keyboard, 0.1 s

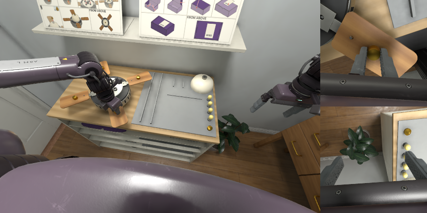R 419 405 240, 0 100 0, -98 0 18, 110. L -231 549 329, 0 100 1, 82 1 -57, 22. Base. Head 10 57. Camera 1498, 0 84 54, 100 0 0

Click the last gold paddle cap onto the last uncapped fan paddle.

L> f2 x22
